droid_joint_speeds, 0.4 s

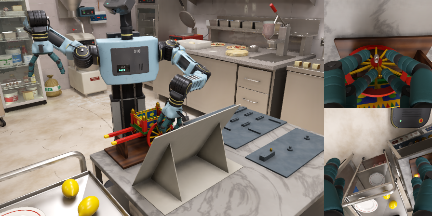R joints 45 132 -19 125 -48 98 104, 263 -395 364, 0 0 -100, 0 100 0, 112, tips 19 -66 131, 19 66 131, -19 66 131, -19 -66 131. L joints 67 19 -61 69 -100 101 -25, 519 69 128, -21 -23 -95, 36 -92 14, 22, tips 19 19 131, 19 -19 131, -19 -8 132, -19 14 134. Torso joints 715. Base. Camera 1523 -227 645, -90 25 -37, 28 96 -2

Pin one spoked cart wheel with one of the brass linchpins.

[0.00, 0.00, 0.00, 0.00, 0.00, 0.00, 0.00, 0.00, 0.000, 0.000, 0.000, 0.000, 0.000, 0.000, 0.000, 0.000, 0.000, 0.000, 0.000, 0.000, -0.02, 0.00, -0.01, -0.01, -0.01, -0.02, -0.01, 0.80, 0.000, 0.000, 0.000, 0.000, 0.000, 0.000, 0.000, 0.000, 0.000, 0.000, 0.000, 0.000, 0.000, 0.000, 0.000, 0.000]
